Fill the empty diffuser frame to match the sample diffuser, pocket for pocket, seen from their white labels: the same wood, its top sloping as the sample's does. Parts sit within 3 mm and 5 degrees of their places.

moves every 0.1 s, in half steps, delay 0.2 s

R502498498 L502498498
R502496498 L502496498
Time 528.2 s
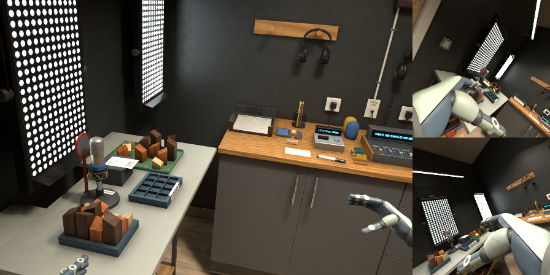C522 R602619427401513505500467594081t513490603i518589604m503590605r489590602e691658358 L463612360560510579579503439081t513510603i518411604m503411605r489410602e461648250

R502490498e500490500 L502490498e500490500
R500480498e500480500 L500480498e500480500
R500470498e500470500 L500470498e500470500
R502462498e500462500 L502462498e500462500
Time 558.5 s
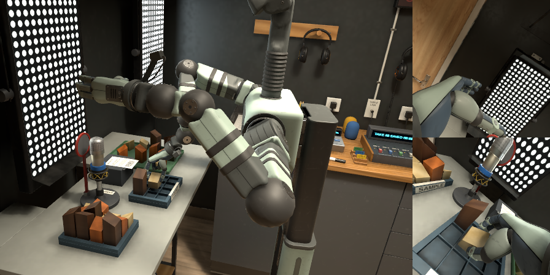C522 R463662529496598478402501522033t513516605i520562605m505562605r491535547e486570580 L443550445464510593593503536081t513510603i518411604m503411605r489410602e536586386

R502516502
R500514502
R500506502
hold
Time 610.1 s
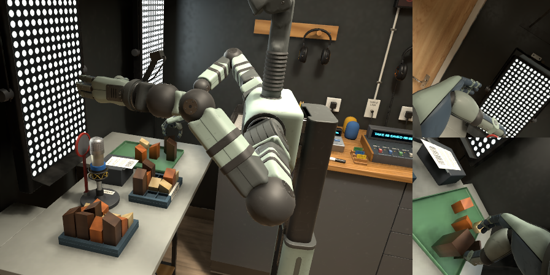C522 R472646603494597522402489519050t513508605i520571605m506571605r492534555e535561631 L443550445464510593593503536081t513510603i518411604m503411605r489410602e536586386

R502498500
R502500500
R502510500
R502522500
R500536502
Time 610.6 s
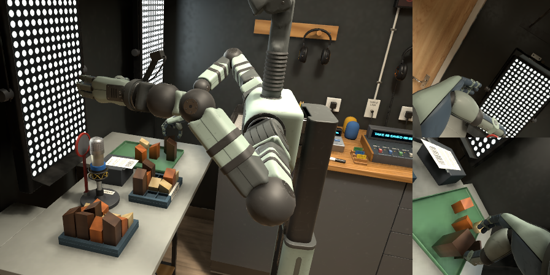C522 R472647603494597522402489519050t513508605i520571605m506571605r492534555e534562631 L444550445464510593593503536081t513510603i518411604m503411605r489410602e536586386

R500546502t500502500i500499500m500498500
R502540502t500505500i500495500m500495500
R502528502t500509500i500492500m500491500
R504514499t500505500m500495500
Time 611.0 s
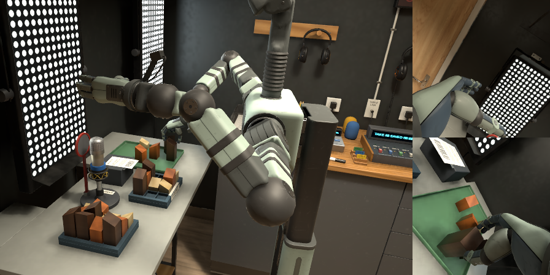C522 R472655603494597522402489519049t513509605i520570605m506570605r492534555e531566631 L444550445464510593593503536081t513510603i518411604m503411605r489410602e536586386

Rt500504500i500495500m500495500
Rt500499500i500498500m500499500
Rt500505499i500497499m500497499
Rt501512498i499495499m499495498r500500498
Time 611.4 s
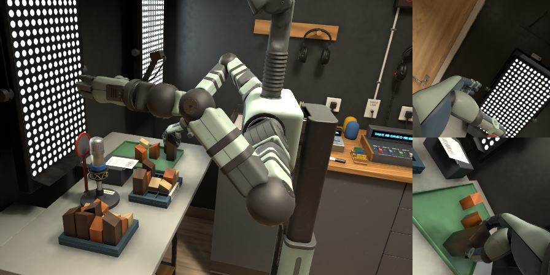C522 R472657603493597522402489519037t513514605i520563606m506563606r492534555e531567631 L444550445464510593593503536081t513510603i518411604m503411605r489410602e536586386

Rt501517497i499493499m499493498
R502498502t501515497r500500497
R502492502t501516497i499492499m500492498
R502484500i499491498r500500498
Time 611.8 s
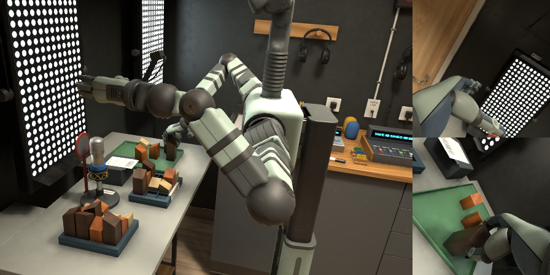C522 R472657603494597521402489519034t513516604i520562605m505562605r492534554e531567631 L444550445464510593593503536081t513510603i518411604m503411605r489410602e536586386

R501478496500498500500r500500498
R500474492498494500500r500500498
R496472480497486505500
R494472469495476507500r500500498
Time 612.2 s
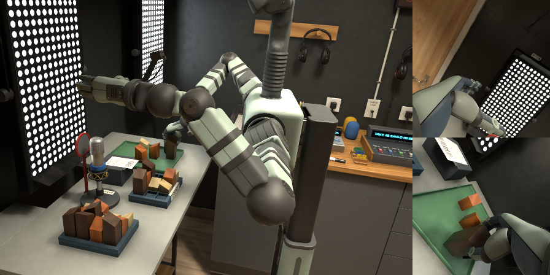C522 R472654602493597521402489518033t513516605i519562605m505562605r492534551e533565631 L444550445464510593593503536081t513510603i518411604m503411605r489410602e536586386

R489468451494462511500
R486466438494452513500
R485464430497448515500r500501499
R486462425499446515500
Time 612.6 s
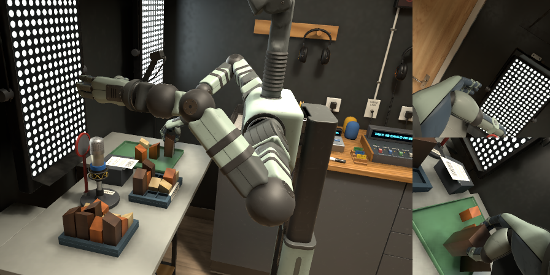C522 R469648594484597515401484497033t513516605i519562605m505562605r492534549e542572636 L444550445464510593593503535081t513510603i518411604m503411605r489410602e536586386

R487464421503444514500
R489464421504444511500i500493499r500501499
R493464420505444507500e469474488
R497462419509444504500e457462480
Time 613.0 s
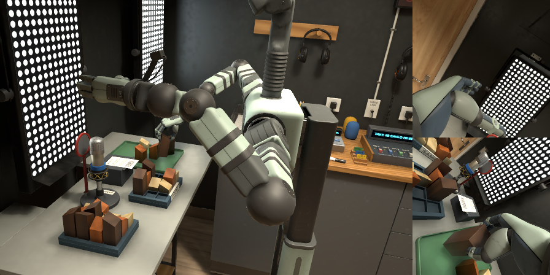C522 R465640577470595506412475459033t513516605i519562605m505562605r492535548e542572636 L444550446464510593593503536081t513510603i518411604m503411605r489410602e536586386

R503462418510444500500
R505464418511446496500
R507464417511446492500
R509468421510446490500
